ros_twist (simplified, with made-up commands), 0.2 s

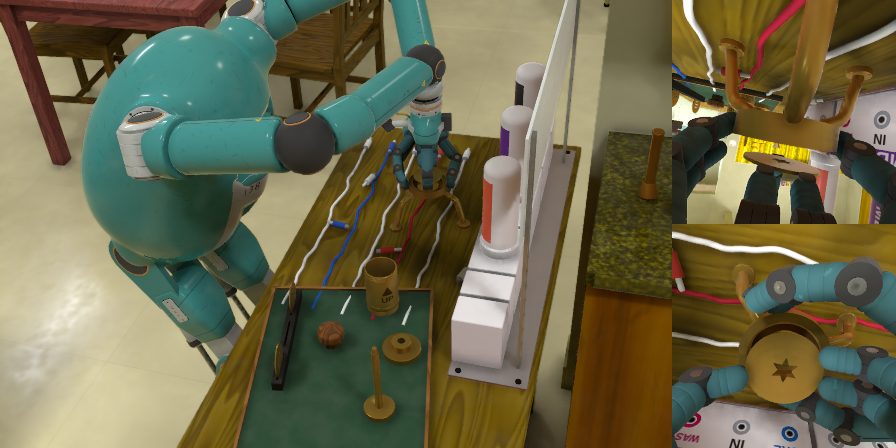R 499 17 96, 1 0 -100, -29 96 0, 46, tips 0 -32 130, 12 31 131, -12 31 131. L 497 20 84, 28 -85 -45, 92 37 -14, 71, tips 0 43 147, 12 -40 149, -12 -51 147. Base. Camera 901 -1252 1046, -34 71 -62, 93 37 -9

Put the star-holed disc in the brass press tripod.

right_twist: {linear: {x: 0.005, y: 0.001, z: -0.023}, angular: {x: 0.00, y: 0.00, z: 0.00}}
right_gripper: {position: 0.031}
right_thumb: {thumb_x: 0.000, thumb_y: 0.000, thumb_z: 0.000}
right_index: {index_x: 0.000, index_y: 0.000, index_z: 0.000}
right_middle: {middle_x: 0.000, middle_y: 0.000, middle_z: 0.000}
left_twist: {linear: {x: 0.000, y: 0.000, z: 0.000}, angular: {x: 0.00, y: 0.00, z: 0.00}}
left_gripper: {position: 0.056}
left_thumb: {thumb_x: 0.000, thumb_y: 0.000, thumb_z: 0.000}
left_index: {index_x: 0.000, index_y: 0.000, index_z: 0.000}
left_middle: {middle_x: 0.000, middle_y: 0.000, middle_z: 0.000}
cmd_vel: {linear: {x: 0.000, y: 0.000}, angular: {z: 0.00}}
